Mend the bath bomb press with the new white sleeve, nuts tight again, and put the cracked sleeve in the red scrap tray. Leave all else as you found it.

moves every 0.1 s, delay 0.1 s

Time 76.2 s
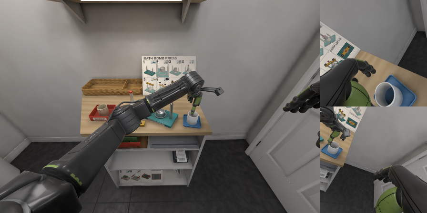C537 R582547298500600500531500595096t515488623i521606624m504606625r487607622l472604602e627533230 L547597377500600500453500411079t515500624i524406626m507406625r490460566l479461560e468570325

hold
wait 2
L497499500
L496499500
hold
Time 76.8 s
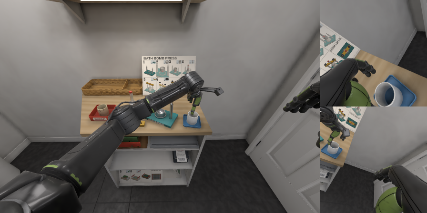C537 R582547298500600500531500595096t515488623i521606624m504606625r487607622l472604602e627534230 L546597377500600500454500411079t515500624i524406626m507406625r490460566l479461560e467570325

hold
hold
L499511498
L500522497
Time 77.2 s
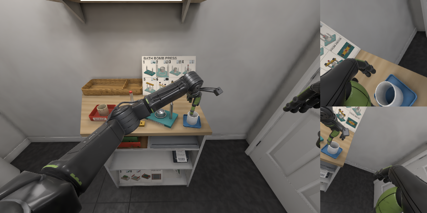C537 R582547298500600500531500595096t515488623i521606624m504606625r487607622l472604602e627534230 L546598377500600500454500411079t515500624i524406626m507406625r490460566l479461560e467570325

L500526497
L500522498
L499513498
L499504499
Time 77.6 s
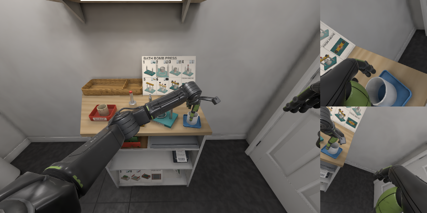C537 R582547298500600500531500595096t515488623i521606624m504606625r487607622l472604602e627534230 L546608376500600500454500411079t515500624i524406626m507406625r490460566l479461560e466576324

hold
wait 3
Lt500488500i500511500m500512500
L499498500
Lt500489500i500510500m500512500
